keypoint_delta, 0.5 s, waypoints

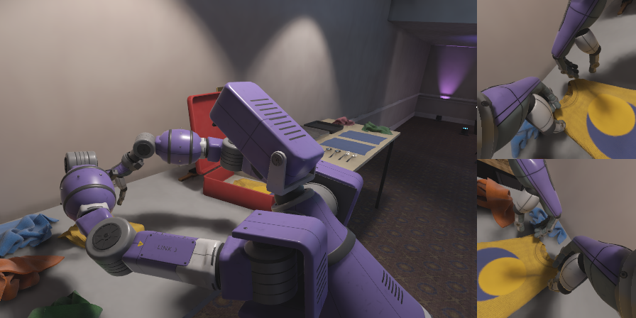R -372 514 1011, 1 100 2, -100 1 -7, 26, tips 15 27 124, 21 67 125, 4 67 125, -12 68 122. L -425 514 904, -1 100 -3, 56 -2 -83, 26, tips 15 -26 124, 21 -67 125, 4 -67 126, -12 -67 122. Base. Camera 604, 3 31 95, 100 -9 0

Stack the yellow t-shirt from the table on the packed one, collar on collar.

R568477467477504502478496503t500500500i500500500m500500500r500500500 L570478468485503511480494518t500500500i500500500m500500500r500500500 B500500500
